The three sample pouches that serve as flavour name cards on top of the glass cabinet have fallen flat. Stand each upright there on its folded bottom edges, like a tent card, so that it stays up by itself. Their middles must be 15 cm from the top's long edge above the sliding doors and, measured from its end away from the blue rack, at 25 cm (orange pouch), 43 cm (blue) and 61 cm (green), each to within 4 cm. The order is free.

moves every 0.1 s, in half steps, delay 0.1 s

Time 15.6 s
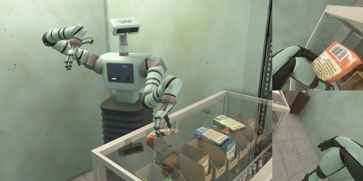C518 R413569585500600500464500407080t513490603i518589604m503590605e363537652 L525618482525593472570502572065t513499605i518422606m504421605e514618565

L491476506477506476500
L491478506477506476500e521534516
L491480506475508477500e530538517
L493482507475508477500e523536517
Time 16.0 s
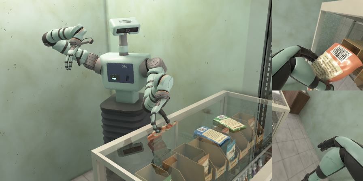C518 R413569585500600500464500407080t513490603i518589604m503590605e363537652 L523614483538582457573502568065t513499605i518423606m504421605e517625569

L493482507475506477500
L491484506475506477500
L491486506475506477500
L491488506475504477500
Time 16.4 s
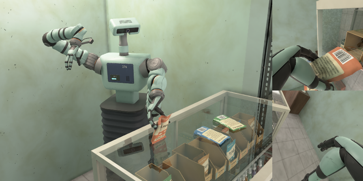C518 R413569585500600500464500407080t513490603i518589604m503590605e363537652 L522611483549563440577501564064t513499605i518424606m504421605e521632573

L491492506474504478500
L494498506474504478500
L494500506475504479500
L495502504480502483500
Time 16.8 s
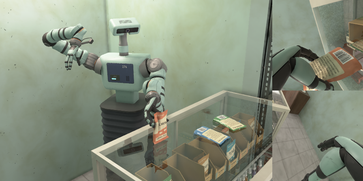C518 R413569585500600500464500407080t513490603i518589604m503590605e363537652 L520610483556542429578500562064t513499605i518424606m504421605e528639578

L496504502486500489500
L499508502
L501510503
L501508503
